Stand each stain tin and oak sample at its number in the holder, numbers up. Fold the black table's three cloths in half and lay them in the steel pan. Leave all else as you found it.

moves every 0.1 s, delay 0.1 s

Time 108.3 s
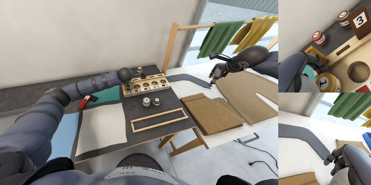C550 R603590351499600500543500590038t515510624i515583626m506544574r490540566l478539560e632534258 L479618368498600505526505404056t515489625i524418625m506418625r490459560l478460555e411581313 E505550

hold
Lr500500504l500500503
Lr500500502
hold
hold
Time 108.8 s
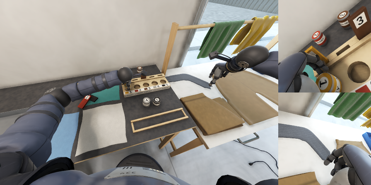C550 R603590351499600500543500590038t515510624i515583626m506544574r490540566l478539560e632534258 L479618368498600505526506404056t515489625i524418625m506418625r490460566l478461559e411581313 E505550

L500491499
L500482498
L497475497500501499500e496487503
L493473495499504499500e489485500
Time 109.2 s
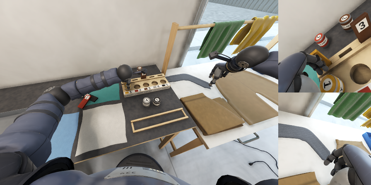C550 R603590351499600500543500590038t515510624i515583626m506544574r490540566l478539560e632534258 L479611367499600505525505403056t515489625i524418625m506418625r490460566l478461559e410578314 E505550

L483476492499509499500e476487492
L473482490500513498500
L467486489500515497500
L467487489499516496500
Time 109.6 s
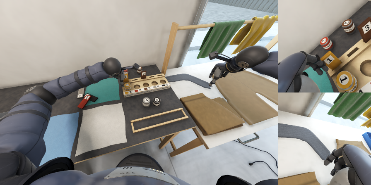C550 R603590351499600500543500590038t515510624i515583626m506544574r490540566l478539560e632534258 L469602363502600505508505400056t515489625i524418625m506418625r490460566l478461559e396574307 E505550

L469489489499515497500
L473490490500513498500
L479492493500510498500
L484494495499508498500
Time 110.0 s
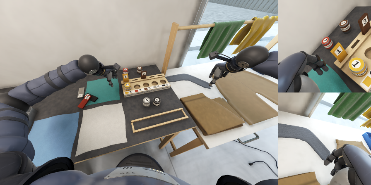C550 R603590351499600500543500590038t515510624i515583626m506544574r490540566l478539560e632534258 L457598359507600504488504401056t515489625i524418625m506418625r490460566l478461559e382570295 E505550

L491497497
hold
hold
hold
